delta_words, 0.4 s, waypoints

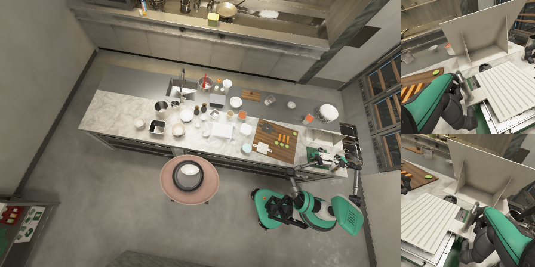R 1616 1811 424, -36 93 6, 16 0 99, 27, tips 17 18 107, 16 76 108, 6 44 74, -10 40 66, -22 39 59. L 1404 1807 460, 37 93 -6, -17 0 -99, 26, tips 16 -18 106, 17 -76 108, 6 -43 74, -10 -40 65, -22 -39 59. Base. Camera 1925, 5 93 37, 100 -5 0

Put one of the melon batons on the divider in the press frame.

R right 9 up 27 near 2 tipaway 0 close 1t501500500i500500500m500500500r500500501l500500500 L left 9 up 26 away 1 tipaway 0 close 1t500500500i500500500m500500500r500500500l500500500 B500500500
